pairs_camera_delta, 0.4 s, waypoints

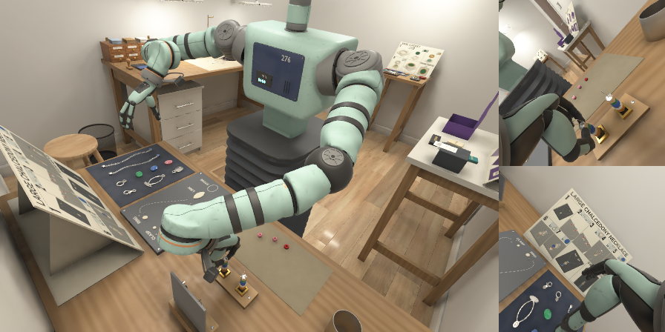R -319 -134 765, -10 81 57, -69 36 -63, 81, tips 13 -10 103, 18 89 104, 3 90 105. L -57 221 595, -11 81 57, -68 36 -64, 3, tips 15 -27 91, 15 -47 92, 6 -37 54. Base. Camera 582, 10 -81 -57

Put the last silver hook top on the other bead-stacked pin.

R: position x=+0 y=+0 z=+0 thumb thumb_x=+0 thumb_y=+0 thumb_z=+0 | L: position x=+0 y=+0 z=+0 rotation rx=+0.2 ry=-1.4 rz=-1.1 grip=+3 thumb thumb_x=+0 thumb_y=+3 thumb_z=+0 index index_x=+0 index_y=-2 index_z=+0 middle middle_x=+0 middle_y=+0 middle_z=+0 | base forward=+0 left=+0 turn_left=+0.0
